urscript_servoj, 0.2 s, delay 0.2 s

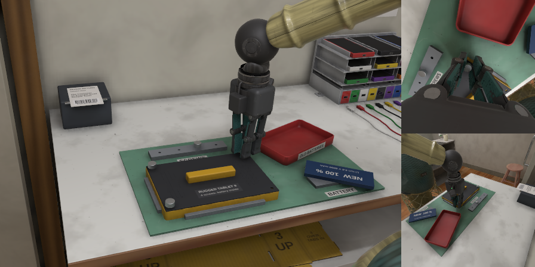R joints 141 23 37 106 -46 -60 120, 703 -100 47, 0 0 -100, -94 -33 0, 16. Torso joints 392. Camera -31 285 513, 82 -31 -47, -33 -94 5
servoj([2.4594, 0.3948, 0.6542, 1.8557, -0.8101, -1.0407, 2.0858])
rq_move(218)
set_torso([0.392])

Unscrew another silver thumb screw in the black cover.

servoj([2.3498, 0.5063, 0.8242, 1.8589, -0.9631, -1.1636, 1.2907])
rq_move(239)
set_torso([0.393])
